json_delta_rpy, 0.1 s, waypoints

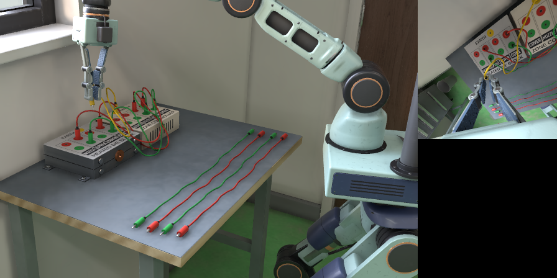R 693 67 209, 2 19 -98, -58 -80 -17, 10. Base. Camera 200 1249 640, 15 -90 -40, -98 -18 3

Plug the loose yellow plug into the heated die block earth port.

{"arm": {"position": {"x": 14.0, "y": -13.4, "z": -1.3}, "rotation": {"roll": -3.6, "pitch": -3.4, "yaw": 2.1}, "grip": 0.00}, "base": {"forward": -0.4, "left": -0.2, "turn_left": 0.0}}
